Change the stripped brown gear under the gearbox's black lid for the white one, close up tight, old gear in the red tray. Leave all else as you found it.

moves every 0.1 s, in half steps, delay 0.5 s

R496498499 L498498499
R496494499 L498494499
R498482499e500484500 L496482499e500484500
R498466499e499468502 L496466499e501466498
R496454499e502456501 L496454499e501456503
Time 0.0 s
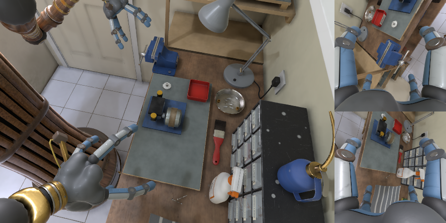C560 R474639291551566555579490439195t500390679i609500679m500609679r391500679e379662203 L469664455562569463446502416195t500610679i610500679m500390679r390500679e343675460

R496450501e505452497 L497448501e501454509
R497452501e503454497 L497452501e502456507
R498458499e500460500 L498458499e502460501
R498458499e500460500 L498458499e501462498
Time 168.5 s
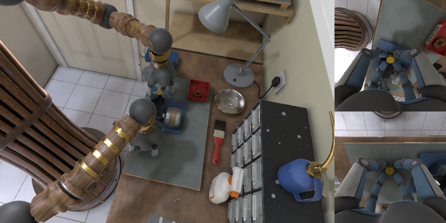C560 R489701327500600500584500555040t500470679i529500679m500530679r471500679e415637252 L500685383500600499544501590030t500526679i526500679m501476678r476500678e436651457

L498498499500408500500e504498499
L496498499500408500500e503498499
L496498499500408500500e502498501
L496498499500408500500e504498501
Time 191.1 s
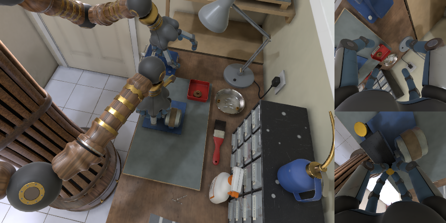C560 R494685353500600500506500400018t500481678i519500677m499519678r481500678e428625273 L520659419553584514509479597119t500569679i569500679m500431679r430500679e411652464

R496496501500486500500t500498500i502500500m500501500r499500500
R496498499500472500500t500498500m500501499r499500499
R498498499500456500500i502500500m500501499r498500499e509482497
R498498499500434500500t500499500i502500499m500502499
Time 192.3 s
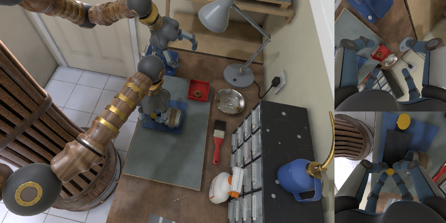C560 R494685354500600499584500445027t500477678i523500678m499524678r476500678e432618270 L520659419553584514509478597119t500569679i569500679m500431679r430500679e411652464

R498498499500406500500e509478503
R498498499500408500500e512468502
R496498499500408500500e513464500
R496498499500408500500
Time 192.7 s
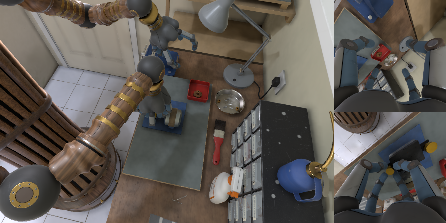C560 R494685354500600500599500516030t500475679i525500679m500525679r475500678e434612268 L520659419553584514509478597119t500569679i569500679m500431679r430500679e411652464

R496498499500408500500e509478505
R496498499500408500500
R496498499500408500500
R497498501500408500500e504486506
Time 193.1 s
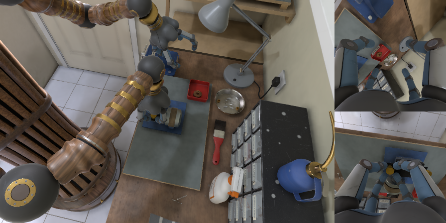C560 R494685354500600500563500578031t500475679i525501679m500525679r475500678e436606267 L520659419553584514509478597119t500569679i569500679m500431679r430500679e411652464

R498498499500408500500
R496498499500408500500e506484506
R496498499500406500500
R496498499500406500500
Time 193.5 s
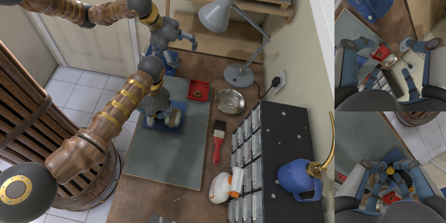C560 R494685354500600500496500600031t500475679i525500679m500525679r475500678e437602266 L520659419553584514509479597119t500569679i569500679m500431679r430500679e411652464

R496498499500408500500e504486506
R498498499501408498500
R498496499501408498500r499501501e504486506
R496498501500408500500
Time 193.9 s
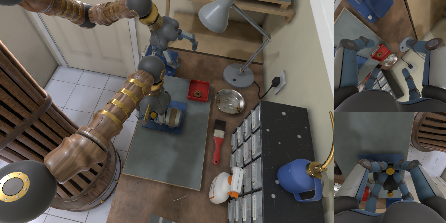C560 R494685353500600500431500572031t500475679i525500679m500525679r475500678e438599267 L520659419553584514509479597119t500569679i569500679m500431679r430500679e412652464

R496498501500408500500
R496498499500408500500e504490508
R498498499500406500500
R498498499500426500500e506478508
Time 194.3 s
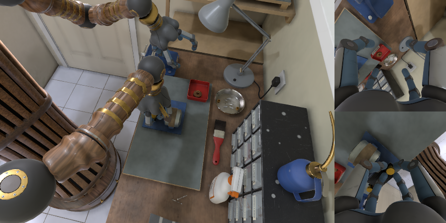C560 R494685353500600500400500508031t500475679i525500679m500525679r475500678e439596266 L520659419553584514509478597119t500569679i569500679m500431679r430500679e412652464

R496500501500464500500
R496498499
R496498499
hold
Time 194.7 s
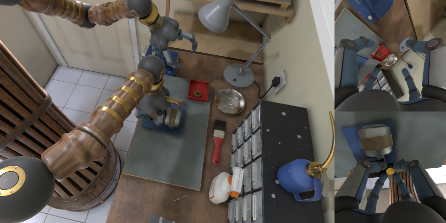C560 R494685353500600500420500440031t500475679i525500679m500525679r475500679e439594267 L520659419553584514509478597119t500569679i569500679m500431679r430500679e411652464

Rt500505500i495500500m500495500r505500500
hold
Rt500505500i495500500m500495500r506500500
Rt500505500i495500500m500495500r506500500
R496498499500504500500t500503499i495500498m500495498r505500498
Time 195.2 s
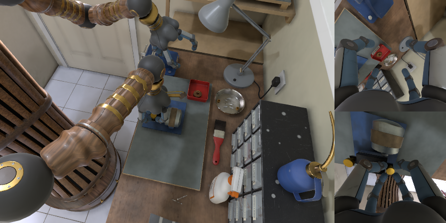C560 R494685354500600500430500428031t500475679i525500679m500525679r475500679e440591267 L520659419553584514509479597119t500569679i569500679m500431679r430500679e411652464

R496500499500510500500t500510494i484500491m500485491r515500491
R496500499501522498500t500517488i474500483m500475483r525500483
R496498499501538498500t500520488i472500481m499472482r528500481e501502504
R496498499500556500500m500474483
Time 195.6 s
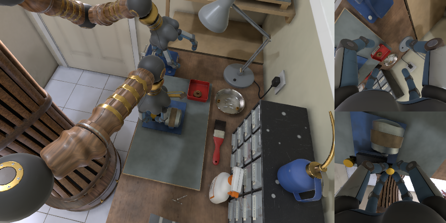C560 R494685354500600500430500428022t500480680i521500680m500521680r479500680e440591267 L520659419553584514509478597119t500569679i569500679m500431679r430500679e411652464

R498496499500576500500t500519489r527500483
R496496499500590500500t500518489
R496496499500594500500
R496496499500592500500
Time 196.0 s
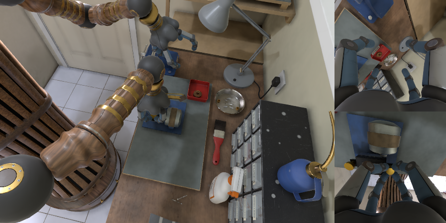C560 R494685353500600500419500442018t500481678i519500678m500519678r481500678e440592267 L520659419553584514509479597119t500569679i569500679m500431679r430500679e411652464

R496496499500592500500e500512506
R496496499500594500500
R496496499500594500500
R496496499500592500500e499510508
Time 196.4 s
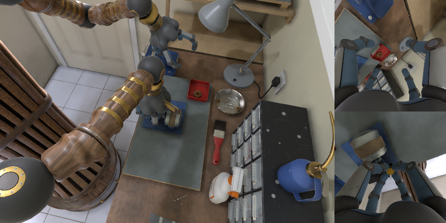C560 R494685353500600500400500503018t500481678i519500678m500519678r481500678e439595266 L520659419553584514509479597119t500569679i569500679m500431679r430500679e411652464

R496496499500592500500
R498496499500594500500
R498496499500594500500e499512510
R496496499500592500500
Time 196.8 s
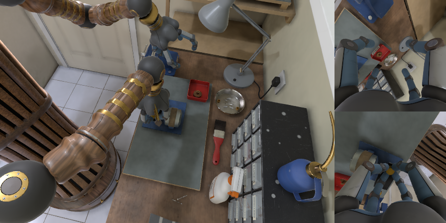C560 R494685353500600500427500569018t500481678i519500678m500519678r481500678e438599266 L520659419553584514509479597119t500569679i569500679m500431679r430500679e412652464

R496496499500592500500
R498496499500594500500e497514508
R498496499500594500500
R496496499500592500500e497514508
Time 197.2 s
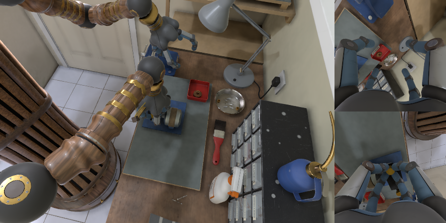C560 R494685353500600500491500600018t500481678i519500678m500519678r481500678e437602266 L520659419553584514509478597119t500569679i569500679m500431679r430500679e411652464

R496496499500592500500
R498496499500592500500
R498496499500594500500e497516509
R496496499500594500500
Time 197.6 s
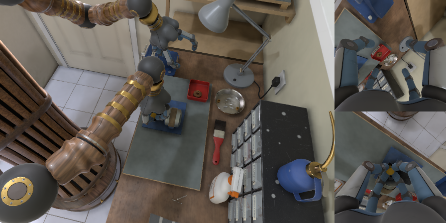C560 R494685353500600500559500580018t500481678i519500678m500519678r481500678e436605267 L520659419553584514509479597119t500569679i569500679m500431679r430500679e411652464

R496496499499592497500
R498496499499592497500e494518511
R498496499500594500500i473501483m499474484r527499483
R498496499500594500500e494516511
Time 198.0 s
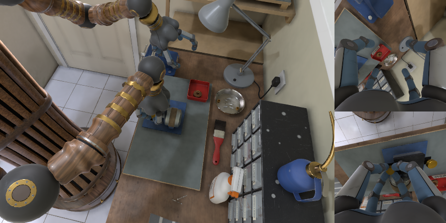C560 R494685353499600500598500521018t500481678i519500678m500519678r481500678e435610267 L520659419553584514509479597119t500569679i569500679m500431679r430500679e412652464

R496496499500594500500
R496496499500596500500e494520513
R498496499499598497500
R496496499499592497500
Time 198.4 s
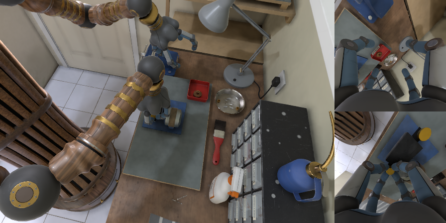C560 R494685353500600500587500451018t500481678i519500678m500519678r481500678e433615268 L520659419553584514509478597119t500569679i569500679m500431679r430500679e411652464

R496496499500556500500e499508510
R498496499498518499500
hold
hold
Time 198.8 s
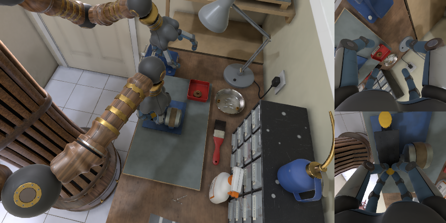C560 R494685353500600500531500405018t500481678i519500678m500519678r481500678e431620270 L520659419553584514509479597119t500569679i569500679m500431679r430500679e411652464

R496496499500498500500t500514492i479500487m500480488r521499487
Rt500505497i493500496m500493496r507500496
R496496499500492500500t500499500i501500500m500501500r499500500
R496496499500482500500t500499500i501500500m500501500r499500500
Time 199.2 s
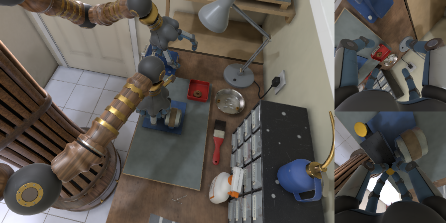C560 R494685354500600500506500400018t500481678i519501678m500519678r481500678e430621271 L520659419553584514509479597119t500569679i569500679m500431679r430500679e412652464

R496496499498466499500t500498500i502500500m500502500r499500500
R496498499498448499500t500498499i502500499m500502499r498500499
R496500499500428500500t500497499i503500499m500503499r497501499e509478497
R498498499502412501500m500502500
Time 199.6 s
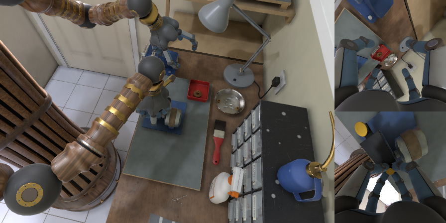C560 R494685354500600500509500400020t500480678i520501679m500520678r480500679e430621271 L520659419553584514509479597119t500569679i569500679m500431679r430500679e412652464

R498496499500404500500t500499500
R496498501500402500500t500499501i501499501m500501501r498500501e509474497
R497498501500404500500i501499501
R496498499500408500500t500499501m500501501e511474499
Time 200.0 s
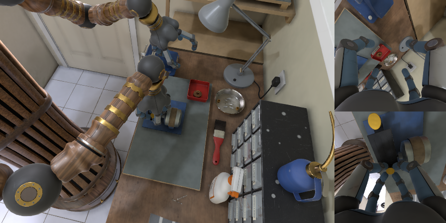C560 R494685353500600500547500412026t500477678i523501678m499523678r478500678e432618270 L520659419553584514509479597119t500569679i569500679m500431679r430500679e412652464

R496498499502408501500
R498498499500408500500i501500500
R498498499500408500500e512466502
R496498499500408500500
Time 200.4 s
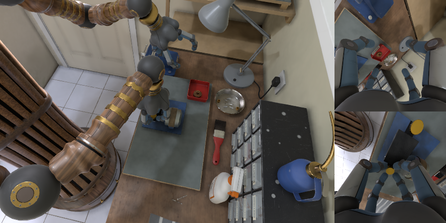C560 R494685353500600500594500467029t500475678i525500679m499525679r475500679e434613268 L520659419553584514509478597119t500569679i569500679m500431679r430500679e411652464

R496498499500408500500m502501500e509474503
R496498501499408502500
R498498499500406500500e508480507
R498498499500406500500
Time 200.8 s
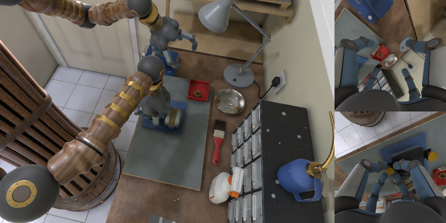C560 R494685353500600500593500537030t500475679i525500678m498525679r475500679e436607267 L520659419553584514509478597119t500569679i569500679m500431679r430500679e411652464

R496498499500408500500
R496498499500408500500e506484506
R496498499500408500500
R498498499500408500500
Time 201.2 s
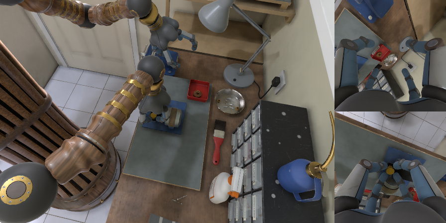C560 R494685354500600500545500589030t500475679i525500679m500525679r475500679e437602266 L520659419553584514509479597119t500569679i569500679m500431679r430500679e411652464

R497498501500408500500e504488508
R496498501500408500500
R496498499500408500500e504486506
R496498499500406500500
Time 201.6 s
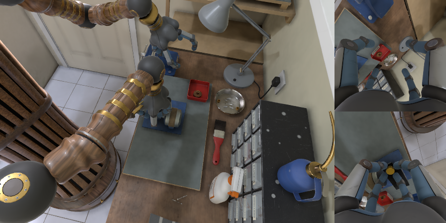C560 R494685353500600500474500597031t500475679i525500679m500525679r475500679e438599266 L520659419553584514509478597119t500569679i569500679m500431679r430500679e411652464

R496498499500406500500e503490505
R498498499501408498500
R498498499501408498500e504488506
R496498499500408500500
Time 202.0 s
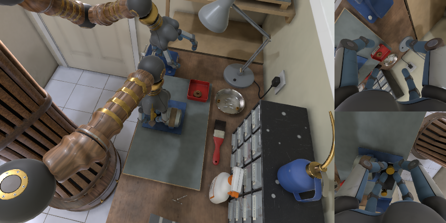C560 R494685353500600500417500556031t500475679i525500679m500525679r475500679e439596267 L520659419553584514509479597119t500569679i569500679m500431679r430500679e411652464

R496498501500408500500
R496498499500408500500e502494507
R496498499500432500500
R498498499500472500500
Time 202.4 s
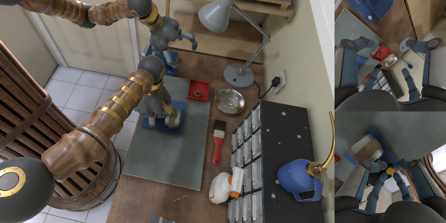C560 R494685353500600500401500487031t500475679i525500679m500525679r475500679e439593267 L520659419553584514509479597119t500569679i569500679m500431679r430500679e411652464

hold
hold
Rr501500500
Rt500505500i496500500m500495500r505500500
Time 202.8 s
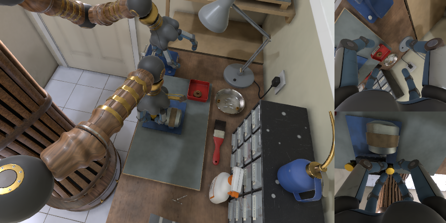C560 R494685353500600500429500430031t500475679i525500679m500525679r475500679e440592267 L520659419553584514509478597119t500569679i569500679m500431679r430500679e411652464

hold
Rt500505500i496500500m500495500r505500500
R496498499500502500500t500505500i495500500m500495500r506500500
R496498499500508500500t500500499m500499500r501500500
R496500499500514500500t500502499i499500500m500498499r503500499
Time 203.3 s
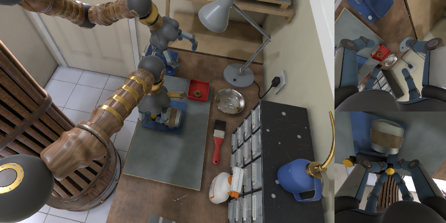C560 R494685353500600500430500428029t500476679i525500679m500525679r476500679e440592267 L520659419553584514509479597119t500569679i569500679m500431679r430500679e411652464

R496500499500530500500t500509495i489500494m499487493r513499493
R498500499501550498500t500517491i479500487m499477486r523499486
R498500499501570498500t500522487i472501481m499471481r530499480
R496498499500586500500t500520488r529499481
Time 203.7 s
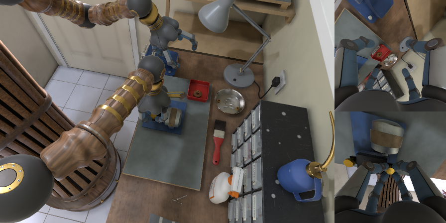C560 R494685354500600500428500430022t500480680i521500680m501521680r479501680e440592267 L520659419553584514509479597119t500569679i569500679m500431679r430500679e411652464

R496498499500592500500i473500483m499472482
R496496499500592500500e501510509
R496496499500592500500
R496498499498594499500
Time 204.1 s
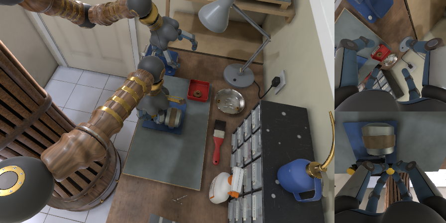C560 R494685354500600500408500461019t500481679i520500678m501519678r481501679e439594266 L520659419553584514509479597119t500569679i569500679m500431679r430500679e411652464

R496496499500594500500e501512511
R496496499500592500500
R496496499500592500500e499512508
R496496499500594500500
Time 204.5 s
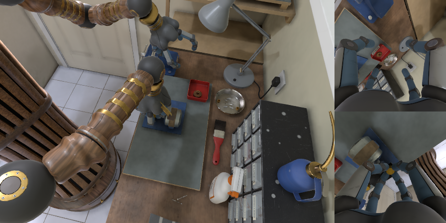C560 R494685354500600500405500531018t500481678i519500678m500519678r481501678e438598266 L520659419553584514509479597119t500569679i569500679m500431679r430500679e411652464

R496496499500594500500e499514510
R496496499500592500500
R496496499500592500500r528498482e497512508
R496496499500594500500
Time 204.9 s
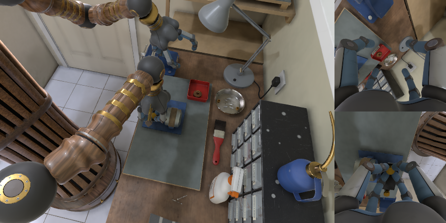C560 R494685353500600500450500586018t500481678i519500678m500519678r481501679e437601266 L520659419553584514509479597119t500569679i569500679m500431679r430500679e412652464

R498496499500594500500
R498496499500592500500e497516509
R496496499500592500500
R496496499500594500500e495516509
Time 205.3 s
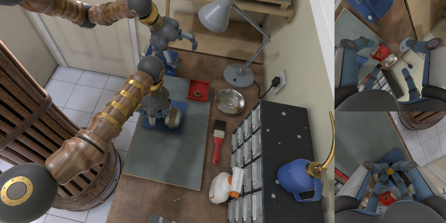C560 R494685353500600500520500598018t500481678i519500678m500519678r481501679e436604266 L520659419553584514509479597119t500569679i569500679m500431679r430500679e411652464

R496496499500594500500
R496496499501592498500
R496496499501592498500e497518509
R498496499500594500500
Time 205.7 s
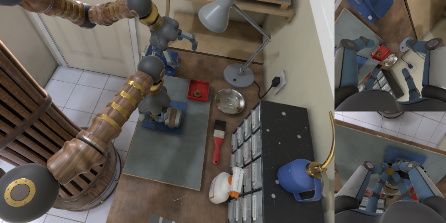C560 R494685353500600500580500560018t500481678i519500678m500519678r481500679e435609267 L520659419553584514509479597119t500569679i569500679m500431679r430500679e412652464

R498496499500594500500
R496496499501596498500e492522510
R496496499501598498500
R498496499500598500500e493520515
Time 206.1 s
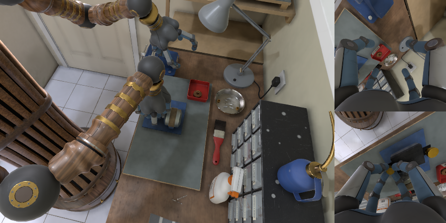C560 R494685353500600500600500492018t500481678i519500678m500519678r481500678e433613268 L520659419553584514509479597119t500569679i569500679m500431679r430500679e411652464

R497496501500598500500
R498496499499596497500e493520515
R498496499499566497500
R498496499498526499500
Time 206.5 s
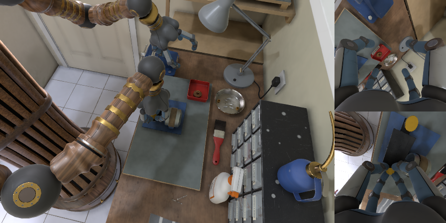C560 R494685353500600500568500426018t500481678i520500678m501519678r482500678e431619269 L520659419553584514509478597119t500569679i569500679m500431679r430500679e411652464

hold
hold
Rt500513493i481500489m500481490r519499489
R498496499501498498500t500503499i495500498m500495498r505500498
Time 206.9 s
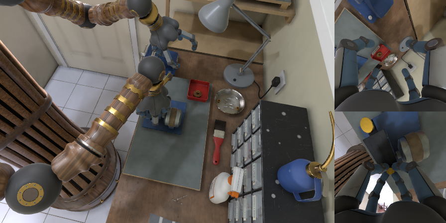C560 R494685353500600500509500400018t500481678i519500678m500519678r481500679e429624272 L520659419553584514509479597119t500569679i569500679m500431679r430500679e412652464

R498496499501492498500t500499500i501500500m500501500r499500500
R496498499498482499500t500499500i502500500r499500500
R496498499498466499500t500498499i502500499m501502499r499500499
R496498499500450500500t500498499i502500499m501502499r499500499e509482499
R496498499500428500500t500497499i503500500m500504499r497500499
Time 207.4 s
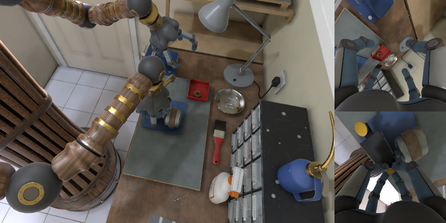C560 R494685354500600500507500400019t500481679i520500678m500520679r481500679e429624272 L520659419553584514509479597119t500569679i569500679m500431679r430500679e412652464

R498498499500410500500m500503500e512472496
R496498499500404500500t500498500r497500500
R498498499500404500500t500499501e512472496
R497498501500404500500t500499501
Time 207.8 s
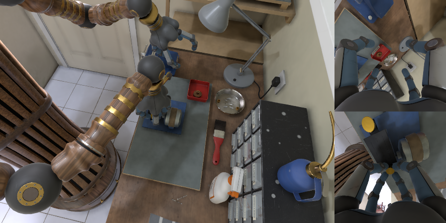C560 R494685353500600500532500405024t500478678i522500678m500522678r478500679e430622271 L520659419553584514509479597119t500569679i569500679m500431679r430500679e412652464

R496498501500402500500i501500500
R496498499500404500500e511474499
R496498499500406500500
R496496499499408502500i501499501
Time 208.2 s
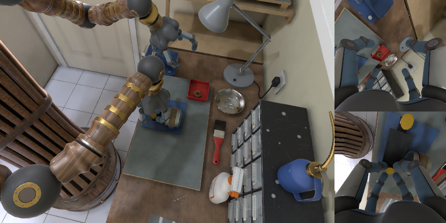C560 R494685353500600500587499450030t500475678i524500678m500525678r475500679e433616269 L520659419553584514509479597119t500569679i569500679m500431679r430500679e411652464

R498498499499408502500e511470504
R498498499500408500500e515460501
R496498499500408500500
R496498499500408500500e507482504
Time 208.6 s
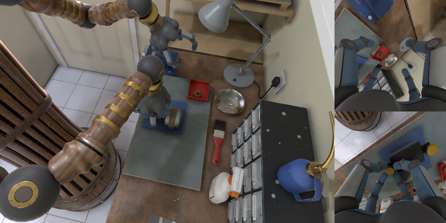C560 R494685353501600500597499522030t500475679i525501678m500525678r475500679e434611267 L520659419553584514509478597119t500569679i569500679m500431679r430500679e411652464

R498498499500408500500
R498498499500408500500e505482504
R496498501500408500500
R496496499500406500500
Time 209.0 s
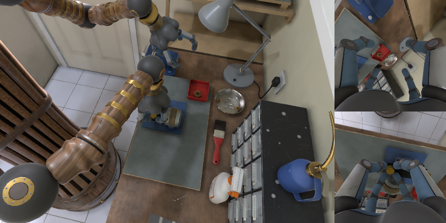C560 R494685353500600500559500581030t500475679i525500679m500525678r475500679e436605267 L520659419553584514509479597119t500569679i569500679m500431679r430500679e411652464

R496498499500406500500e506484506
R496498499500408500500
R498498499500408500500
R498498499500408500500e506486508
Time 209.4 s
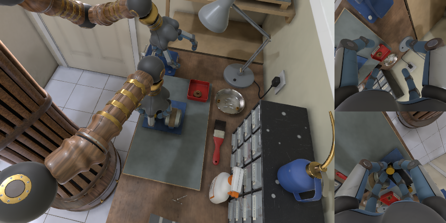C560 R494685354500600500491500600030t500475679i525500679m500525678r475500679e437601266 L520659419553584514509478597119t500569679i569500679m500431679r430500679e411652464

R496498499500408500500
R496498499500408500500
R496498501500408500500e503488505
R497498501500408500500
